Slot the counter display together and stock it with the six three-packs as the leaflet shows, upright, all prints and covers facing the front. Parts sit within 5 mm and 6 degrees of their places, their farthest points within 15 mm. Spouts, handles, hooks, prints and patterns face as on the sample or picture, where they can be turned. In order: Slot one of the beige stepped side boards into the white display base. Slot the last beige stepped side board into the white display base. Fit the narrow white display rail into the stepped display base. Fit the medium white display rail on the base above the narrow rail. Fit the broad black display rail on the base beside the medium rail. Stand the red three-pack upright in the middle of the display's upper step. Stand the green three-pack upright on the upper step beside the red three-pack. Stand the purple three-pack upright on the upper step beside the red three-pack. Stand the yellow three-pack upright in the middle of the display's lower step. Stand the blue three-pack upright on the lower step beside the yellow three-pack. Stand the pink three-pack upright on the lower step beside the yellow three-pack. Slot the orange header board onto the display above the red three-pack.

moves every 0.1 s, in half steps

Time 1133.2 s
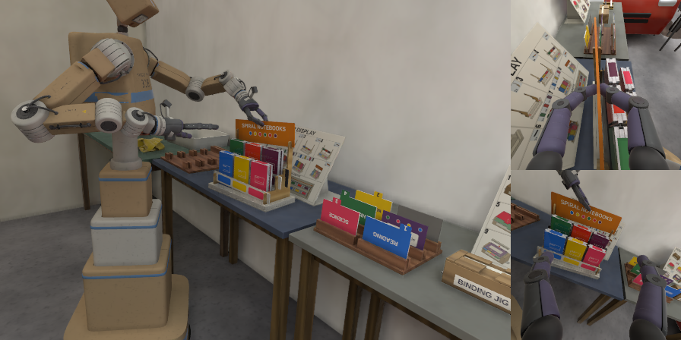C516 R460551547572520567569465437126t500426646i500574647e354540496 L513553618558556441429499430000t500511644i500497643e432526694

L497508504
L497510504
L496512502
L495510503
L496512504
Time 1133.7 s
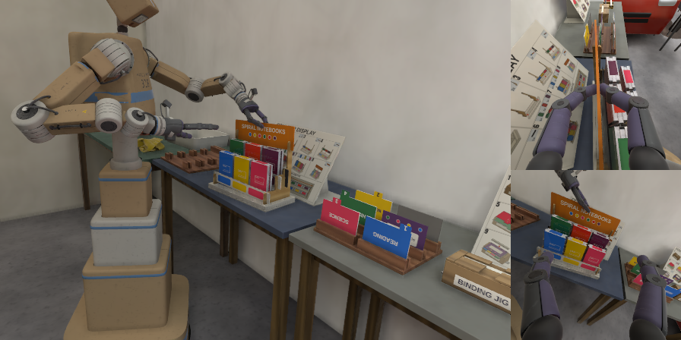C516 R460551547572520567569465437126t500426646i500574647e354540496 L513555618558556441429499430000t500511644i500497643e431527694

L496508504
L496508504
L496508504
L494510505
L494512505500502500500
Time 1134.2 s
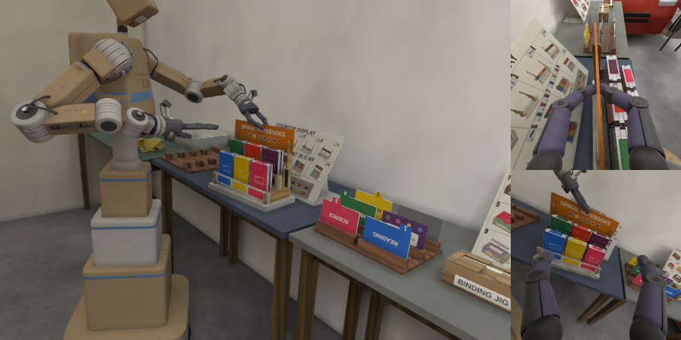C516 R460551547572520567569465437126t500426646i500574647e354540496 L513556618558556441429499430000t500511644i500497643e431528694

L495514507
L493514508503502501500
hold
L492512506
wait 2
L494512505
L496512504
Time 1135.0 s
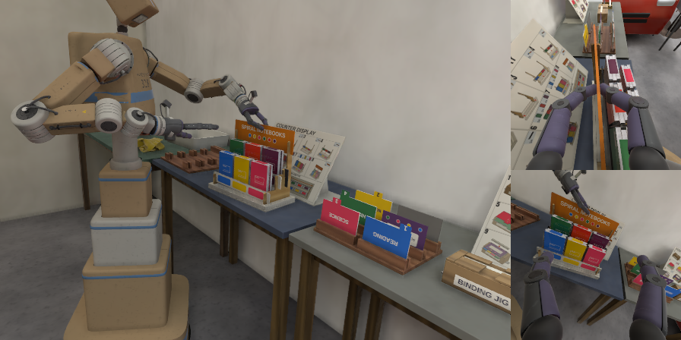C516 R460551547572520567569465437126t500426646i500574647e354540496 L513557618557556440428499431000t500511644i500497643e431529694

hold
hold
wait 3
L497512504
L498512501
hold
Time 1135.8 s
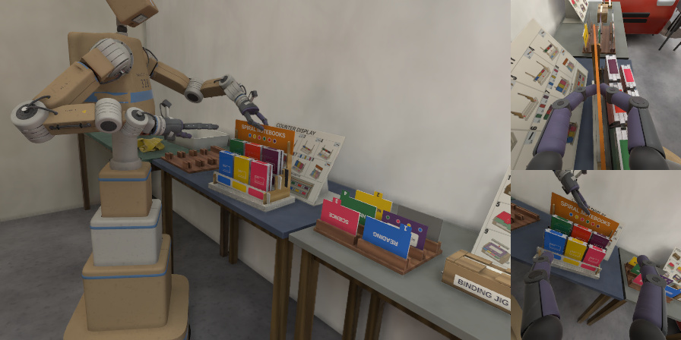C516 R460551547572520567569465437126t500426646i500574647e354540496 L513557618557556440428499431000t500511644i500497643e431528694

hold
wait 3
L496504502t500484492i500522487
L497496499500500500500t500499500i500501500
L497496499t500502500i500498500
Lt500503500i500497500
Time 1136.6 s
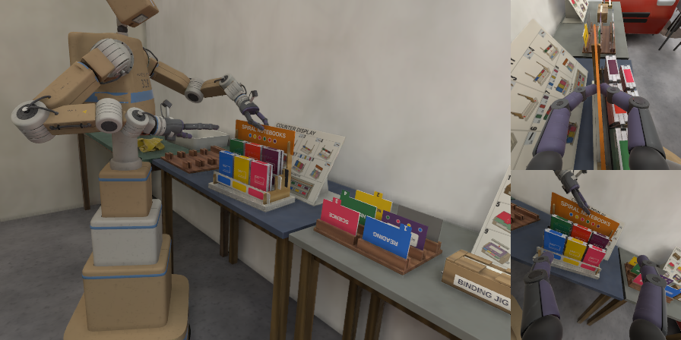C516 R460551547572520567569465437126t500426646i500574647e354540496 L513557617557556440428499431001t500513645i500496644e431528693

hold
hold
L496496502i500499500
Lt500497500
L493486508
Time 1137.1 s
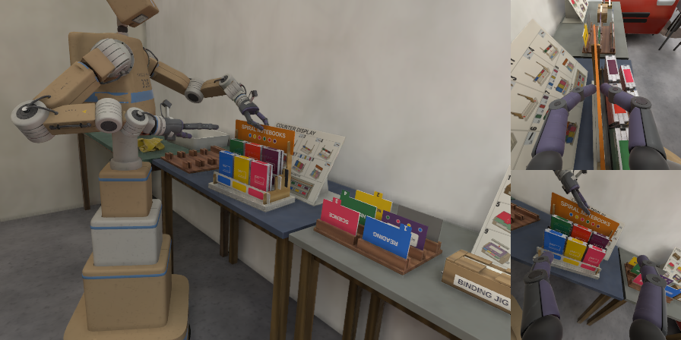C516 R460551547572520567569465437126t500426646i500574647e354540496 L513556617557556440428499431004t500514645i500493644e431528694

L486470516
L479458524
L475452526t500499499e501484529
L476460523501502497500t500503501i500499503
L480478514502506490500
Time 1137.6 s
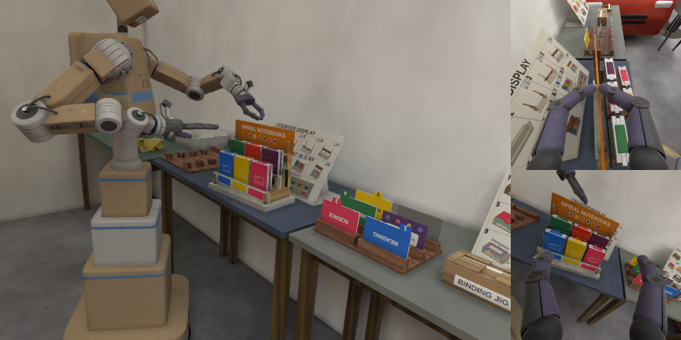C516 R460551547572520567569465437126t500426646i500574647e354540496 L508547623558555440427501431005t500513645i500492645e430526700

L470498504503508483500i500500502
L447514493505510475500i500504501
L421520486504510476500t500492497i500511495
L401524485502506481500t500496500i500503500
L396530489498504487500t500496500e437556531
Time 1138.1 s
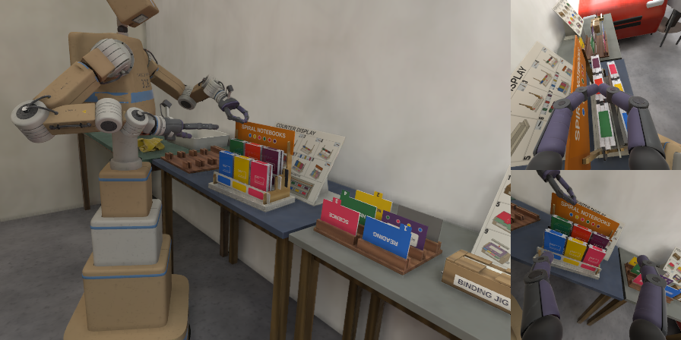C516 R460551547572520567569465437126t500426646i500574647e354540496 L490551620563546437425516436000t500512645i500497646e420538707

L398540497t500498501
L405550507496500502500t500496500
L413560514496500506500t500496500
L421568521497498508500t500495500
L428578527498496510500t500497499i500505498
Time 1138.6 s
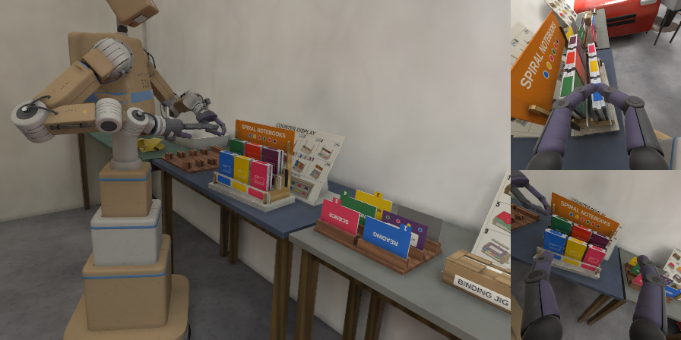C516 R460551547572520567569465437126t500426646i500574647e354540496 L467567623562547437425513436000t500508646i500494647e400551715

L444584526499494512500t500497498i500507497
L460592518500492513500t500497498i500507497e440522505
L479598508502492517500e463520489
L498596496504492516500e486520471
L507584487503494514500
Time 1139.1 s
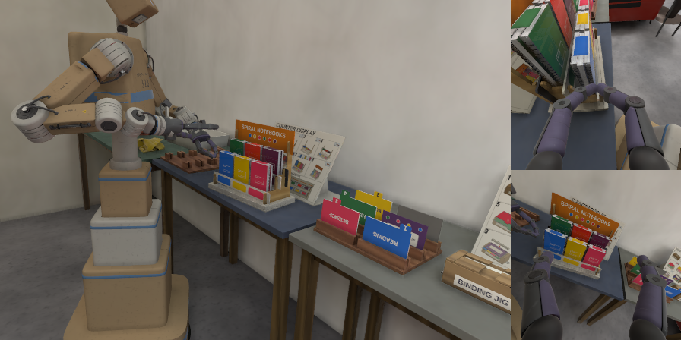C516 R460551547572520567569465437126t500426646i500574647e354540496 L461592625559556441428503431000t500509646i500496647e387557714

L510562488504494512500
L505538493
L501514497502498504500t500497499i500505498
hold
L498496501500500500500
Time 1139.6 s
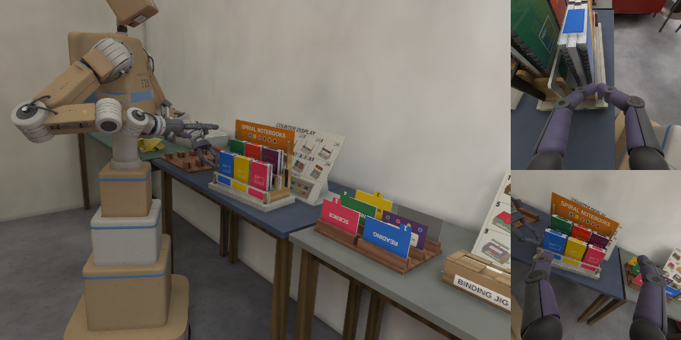C516 R460551547572520567569465437126t500426646i500574647e354540496 L463600623557559443429501429000t500509646i500496647e387559709

hold
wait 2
L499502503i500504498
L499508503
L498510501t500498499
L498508501
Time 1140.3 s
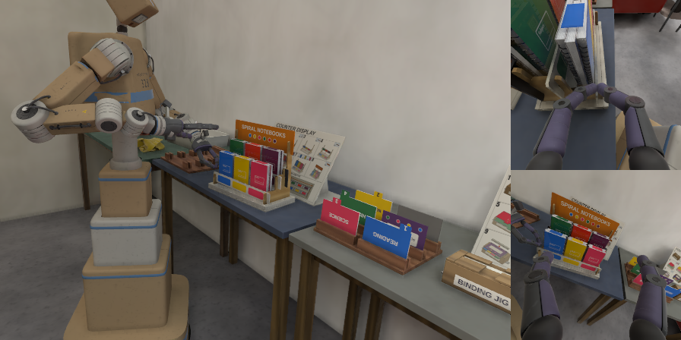C516 R460551547572520567569465437126t500426646i500574647e354540496 L463602623557559443429501429000t500509646i500496647e387560709

L496508502501500497500
L496510502
L499510503
L501508502
L498506501
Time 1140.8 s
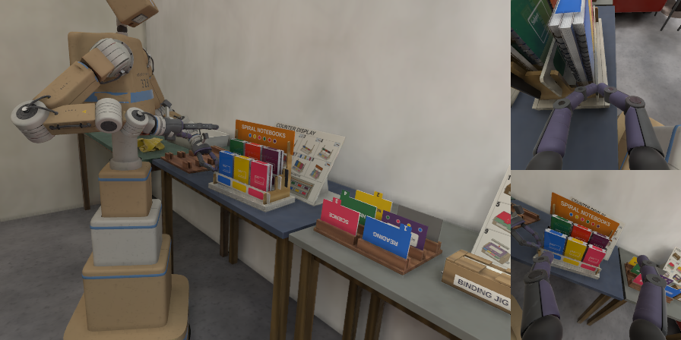C516 R460551547572520567569465437126t500426646i500574647e354540496 L463605623558559444429502429000t500509646i500496647e386560708

L496506502
L498508501
L498510501t500496498i500507497
L496510502t500495498i500508497
L494512501
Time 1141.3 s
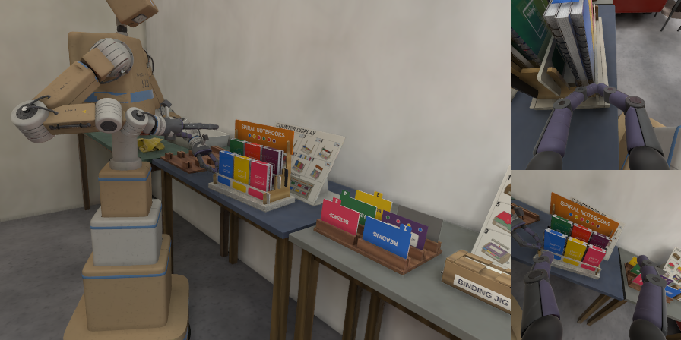C516 R460551547572520567569465437126t500426646i500574647e354540496 L463606623558558443429502429000t500508645i500496646e386561708

L495514503
L495518503
L495520503t500495498i500510496
L499498503500500500500
Lt500494498i500511495
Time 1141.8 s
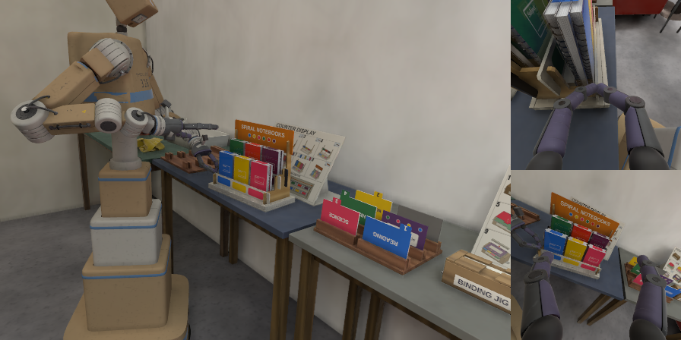C516 R460551547572520567569465437126t500426646i500574647e354540496 L463606624559557443429502429000t500508645i500496647e385561708

Lt500493497i500512494
Lt500491497i500513494
Lt500491496i500514493
Lt500490496i500515492
Lt500489495i500517491
L498498501499500498500i500518490
L498496501496498497500t500488494i500519490
Lt500487494i500520489
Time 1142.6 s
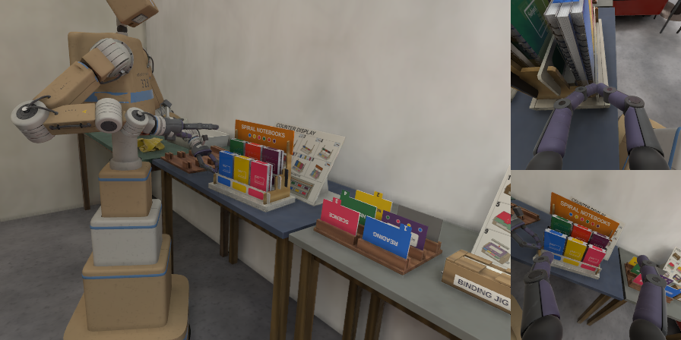C516 R460551547572520567569465437126t500426646i500574647e354540496 L463606623559556442430502429000t500508646i500496646e385561708

L498496501499500498500t500486493i500521488
Lt500485493i500522487
L498498501t500485492i500523486
L496496502t500484491i500524485
L489482510t500483491i500525484
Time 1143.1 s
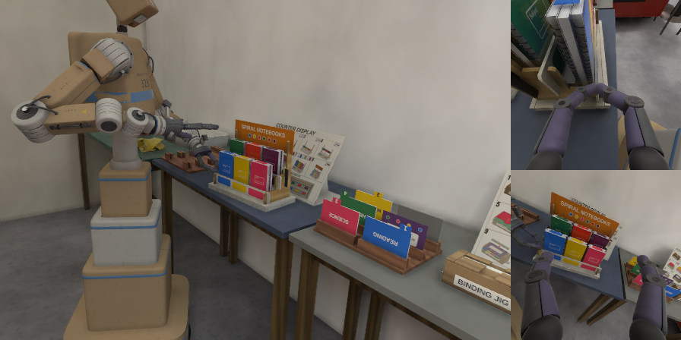C516 R460551547572520567569465437126t500426646i500574647e354540496 L463606624560556442430502429000t500507645i500496646e384561708

L482466518501500502500i500525485
L478458522t500482490i500528482
L478454522t500481490
L482448518499502498500t500481489i500530481
L493442513500502496500t500480489i500530480
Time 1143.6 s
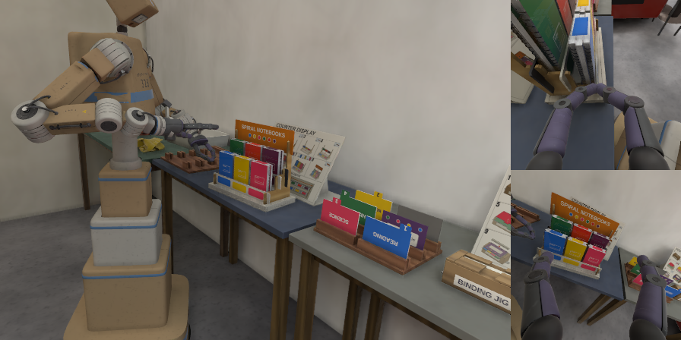C516 R460551547572520567569465437126t500426646i500574647e354540496 L458594628559556442429502429000t500507645i500497646e382558715

L511428504498504492500t500479488i500531479e523482520
L524414495496504487500t500485491i500524485e534482514
L533408490492504484500t500492495i500515492
L536412491492504484500t500499499i500505498
L540418500490508485500t500500499i500502498
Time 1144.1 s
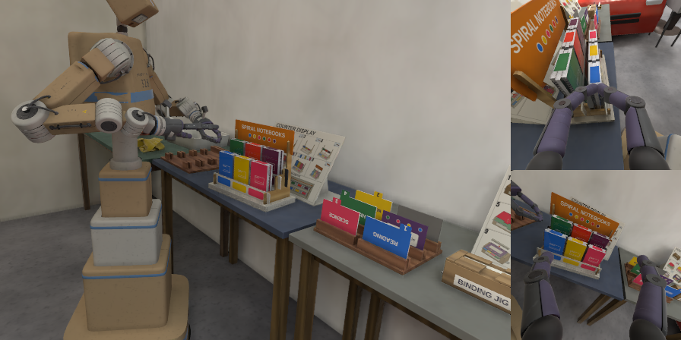C516 R460551547572520567569465437126t500426646i500574647e354540496 L466572627564545438427508432000t500509645i500496646e390554718

L538438510488508490500t500500499
L513496518494506501500i500502498
L489552523504502512500i500502499
L492576524510496520500
L510576524513492521500
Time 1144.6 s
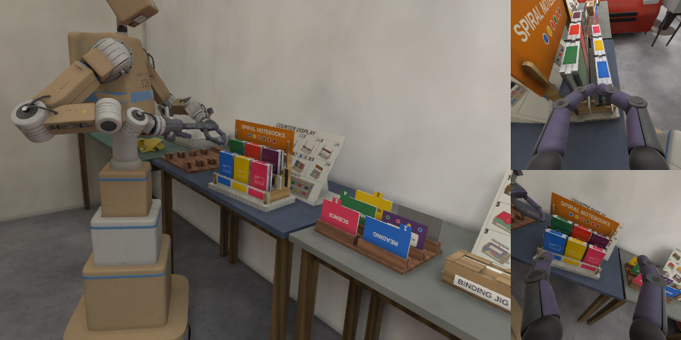C516 R460551547572520567569465437126t500426646i500574647e354540496 L469579632559550437426503433000t500510645i500496646e392551720

L522558518512492519500t500501501i500498501
L522540513509494513500e528494488
L513518509506496508500t500500501e520494495
L502504504t500498500e508496498
Lt500497500i500501500e502498499
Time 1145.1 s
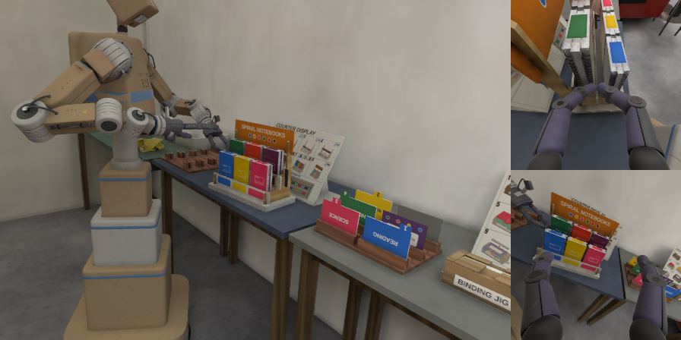C516 R460551547572520567569465437126t500426646i500574647e354540496 L473587634557559442429500430000t500510646i500494647e397551718

Lt500497500i500501500
Lt500496498i500508496
Lt500483490i500527483
Lt500473481i500540468
Lt500478486i500534476
Lt500485491i500525484
Lt500492495i500516491
L498498501t500499499i500507497
Lt500503500i500501500
L500498500i500499500
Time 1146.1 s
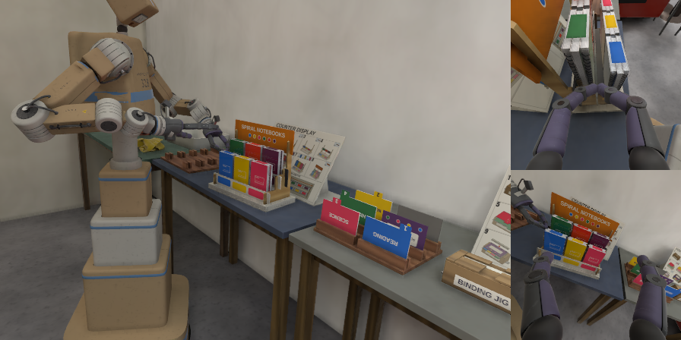C516 R460551547572520567569465437126t500426646i500574647e354540496 L473587634557559442429500430000t500509644i500496645e397551718

hold
L498498501
Lt500488494i500517490
L496500502t500477486i500533476
L496504502t500474482i500536470
L498508501t500481488i500528479
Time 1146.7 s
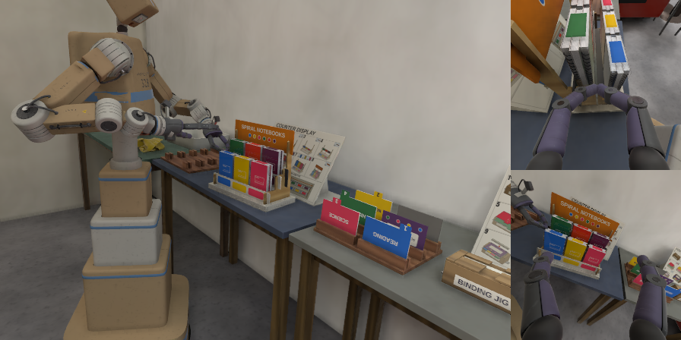C516 R460551547572520567569465437126t500426646i500574647e354540496 L473587634557559442429500430000t500507643i500497644e397551718

L498508501t500488493i500519487
L496508502t500495497i500511494
L496508502499498498500t500502500i500501499
L498508501t500505501i500496502
L498506501
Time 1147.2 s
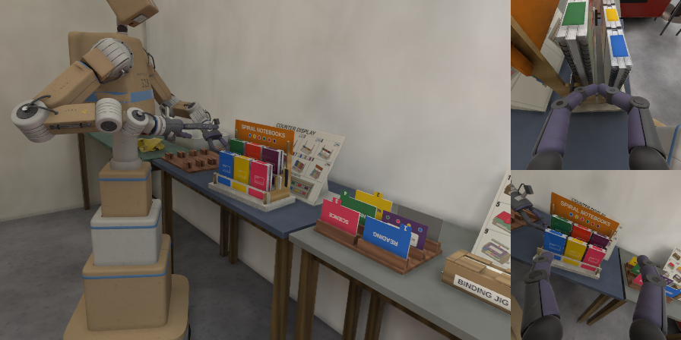C516 R460551547572520567569465437126t500426646i500574647e354540496 L473590634558558443429500429000t500510643i500496644e395552717

L498506501
L498508501t500488495i500516491
L498508501t500476487i500533476
L498508501t500471482i500538467
L496508502t500479487i500531476
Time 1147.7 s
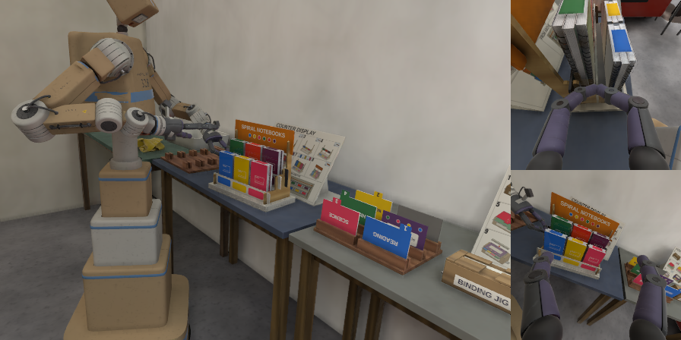C516 R460551547572520567569465437126t500426646i500574647e354540496 L473593634558558443429500429000t500507641i500497643e394553716

L496508502t500479487i500533475
L496510502t500475484i500538469
L496510500t500474484i500539469
L494510501
Lt500474484
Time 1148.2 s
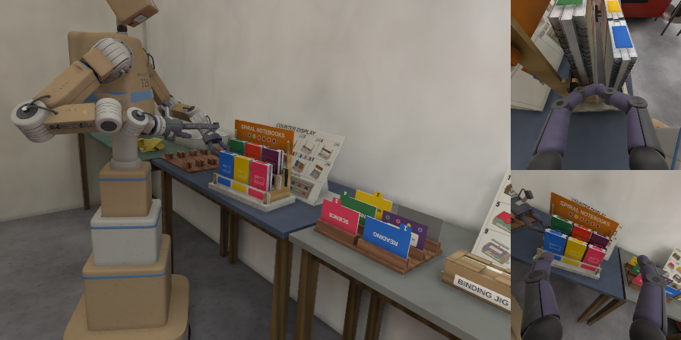C516 R460551547572520567569465437126t500426646i500574647e354540496 L473594634558558442429501429000t500506641i500496644e394553716

Lt500474485i500540469
Lt500477488i500536475
Lt500481490i500533479
Lt500484493i500528484
L498510501t500488495i500524488
L498506501t500488495i500522489
L498502501500500500500t500495499i500511495
L498500501t500502502i500499500
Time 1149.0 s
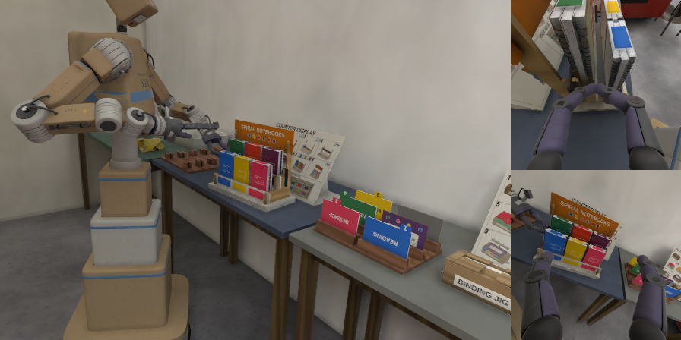C516 R460551547572520567569465437126t500426646i500574647e354540496 L473594634558557442429501429000t500506644i500496646e393553716

Lt500504502i500494501
hold
Lt500505502
Lt500505502i500495502
L495490503t500506502
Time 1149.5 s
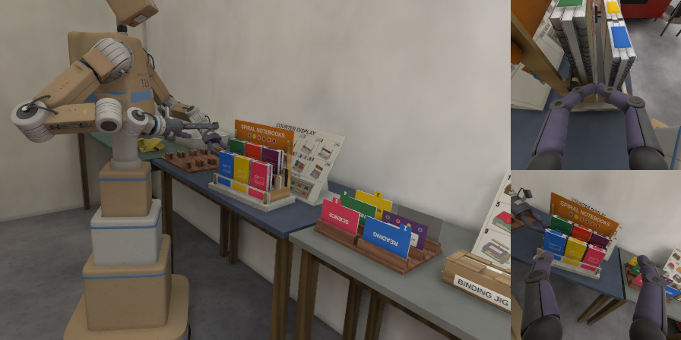C516 R460551547572520567569465437126t500426646i500574647e354540496 L473594635558557442429500429000t500508645i500492646e393553717

L486472512i500495502
L479456520t500502501i500498501
L474450524t500499500i500501500
L479452538502502499500t500510499i500489499e496470545
L487460558504504498500t500516499i500484499e494458555
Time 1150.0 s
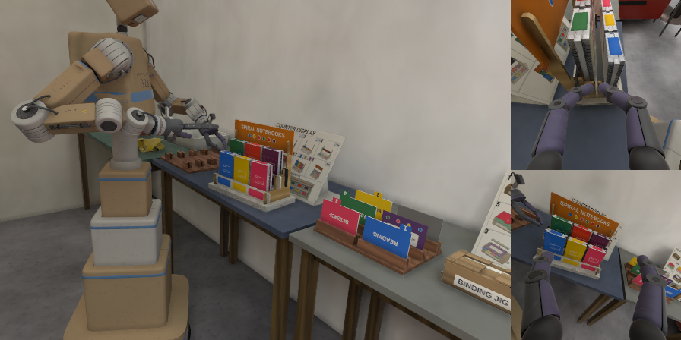C516 R460551547572520567569465437126t500426646i500574647e354540496 L468584640558558443429501429009t500513646i500488647e391549724

L494466581507508496500e487446564
L496468598507512496500i500490500
L497466606508512498500
L496464609511510499500
L494460608511510499500
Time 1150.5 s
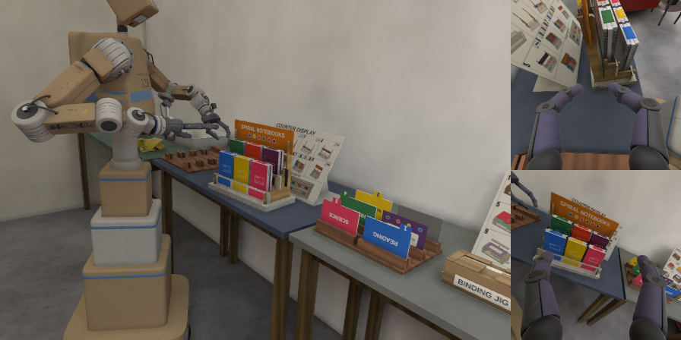C516 R460551547572520567569465437126t500426646i500574647e354540496 L467575665555561442424508436039t500528646i500473647e386533741

L488458606510508502500
L486456601508506503500
L481452601506504504500
L479448600504502504500
L474448596504500504500
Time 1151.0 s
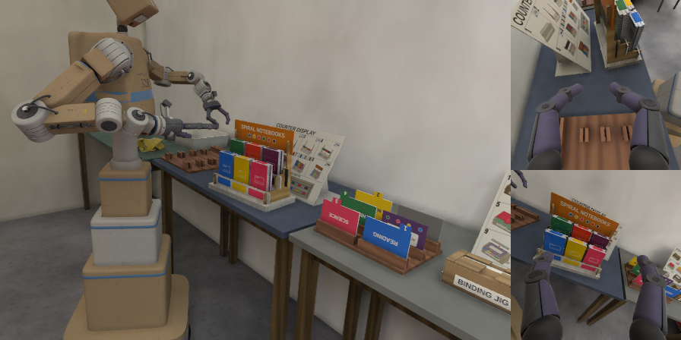C516 R460551547572520567569465437126t500426646i500574647e354540496 L463564692551566444421510440039t500528646i500472647e376515751

L469444594504498504500
L463444588503496505500
L458442586502494504500
L454442583499492503500
L450440583499488503500
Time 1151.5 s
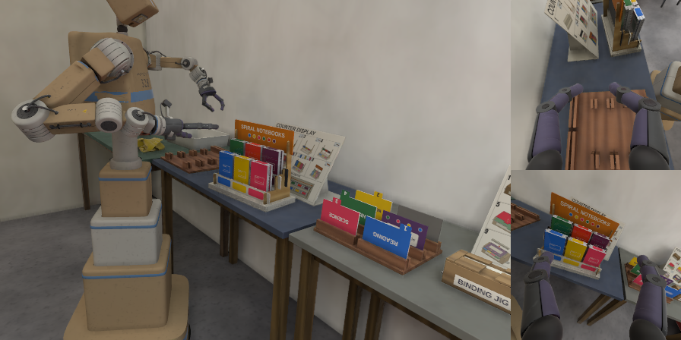C516 R460551548572520567569465437126t500426646i500574647e354540496 L453549717551568448423509437039t500528646i500472647e362494754

L445440579499486503500e432412485
L442442572496486502500e433426478
L436440572496482500500e431436470
L434440569496480500500
L430440566495476498500
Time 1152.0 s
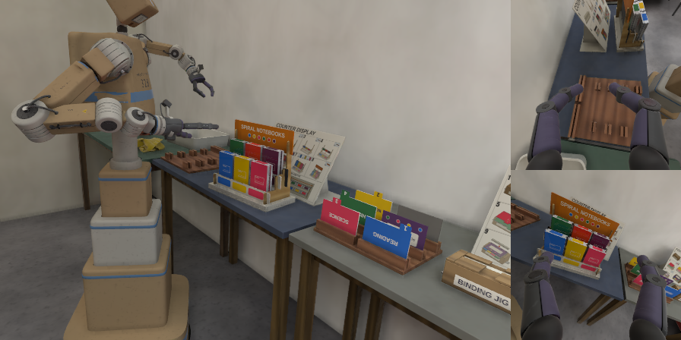C516 R460551548572520567569465437126t500426646i500574647e354540496 L438534737558568454434506425039t500528646i500472647e343475747

L428438558493474499500
L430438548491472500500
L442444536491472500500
L460458522494478501500
L477472512496486502500
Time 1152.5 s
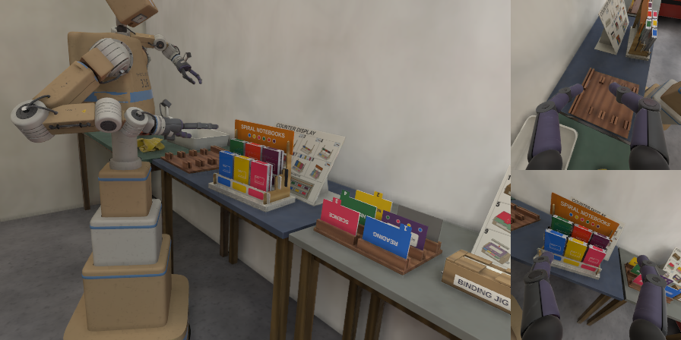C516 R459551547572520567569465437126t500426646i500574647e354540496 L422520749568564465454501411039t500528646i500472647e327469736

L490486503
L499496498500498500500
hold
hold
L506514495502508499500t500496500i500505500
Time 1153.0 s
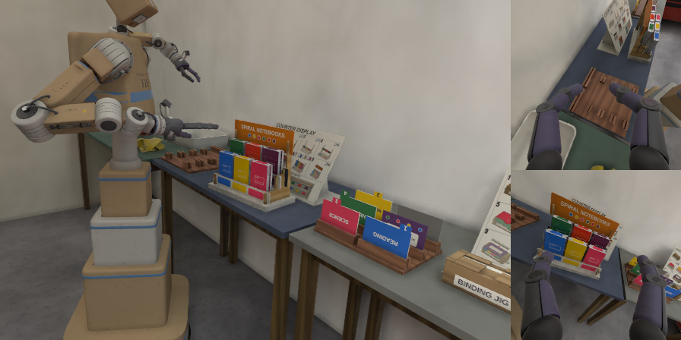C516 R459551548572520567569465437126t500426646i500574647e354540496 L421518750569564467457500410039t500528646i500472647e325469735

L514532488505518497500
L528554479507526496500t500496500i500505500
L542568468507530496500t500496500i500505500
L552574452507530496500t500496500i500505500
L556568438507526496500t500496500i500505500
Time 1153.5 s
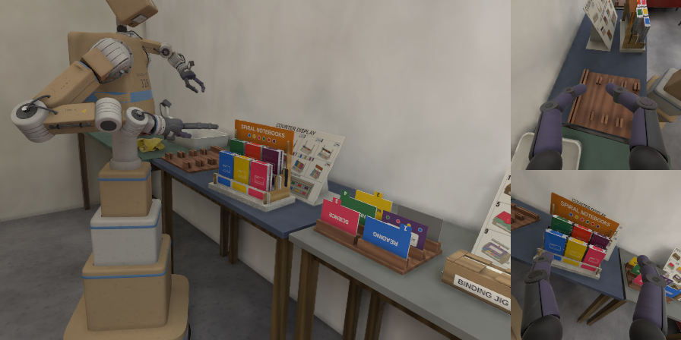C516 R459551548572520567569465437126t500426646i500574647e354540496 L429533743562565455437506422027t500522646i500479647e336474743

L556562429504522498500t500496500i500505500
L556558425502518499500t500496500i500505500
L555554421502514499500t500496500i500505500
L553552418501512497500t500496500i500505500
L549552415501510497500t500496500i500505500
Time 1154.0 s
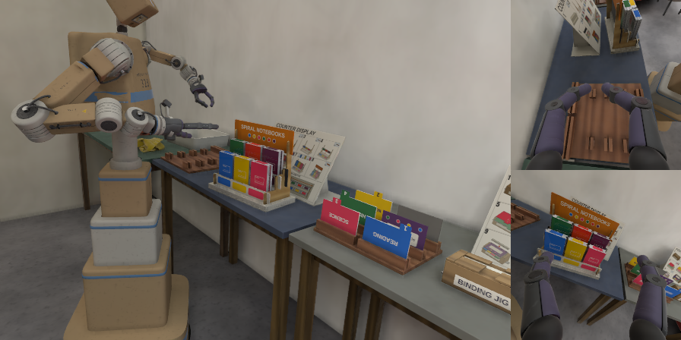C516 R460551548572520567569465437126t500426646i500574647e354540496 L444549723555565447426508434014t500516646i500486647e351486752

L546550412501508497500t500496500i500505500
L543548411499506498500t500496500i500505500
L540548411498504496500t500496500i500505500
L537546408498502496500t500496500i500505500
L534544407498502496500t500496500i500505500
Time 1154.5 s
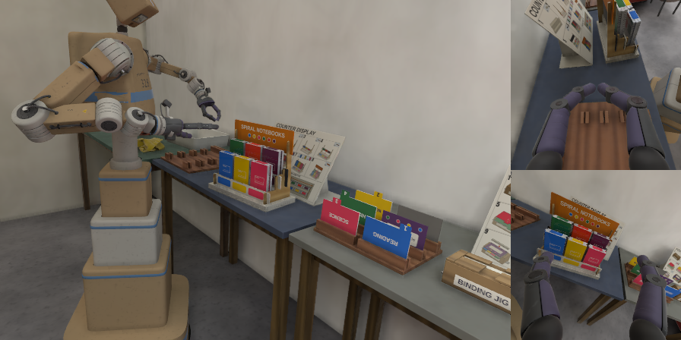C516 R460551547572520567569465437126t500426646i500574647e354540496 L456563699553563443422509438001t500510646i500493647e367502754

L532542403t500496501
L530540403497498499500t500496500
L526540400496496500500t500496498i500508496
L525538398496496500500t500496498i500507497
L522536397496494500500
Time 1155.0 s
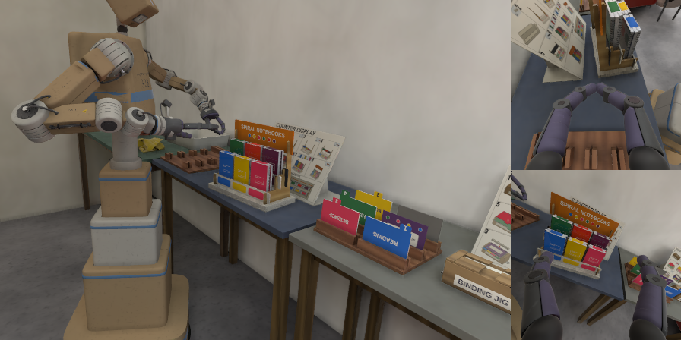C516 R460551547572520567569465437126t500426646i500574647e354540496 L464575674554561442423508437000t500508646i500495647e383521747

L522536397496494500500
L521534398494494501500e551564445
L520534396494492501500e549562437
L518530402494492501500e543560434
L516528407494492501500t500497498e535556431
